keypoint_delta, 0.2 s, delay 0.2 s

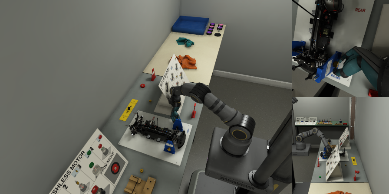R 156 1017 818, 37 38 -85, -46 87 20, 12, tips 13 22 104, 13 56 105, 5 36 62. Base. Camera 1066, -4 68 73, 100 6 0

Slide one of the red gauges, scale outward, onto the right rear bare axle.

R510484521501497500497505502t500498501i500503501m500500500 B500500500
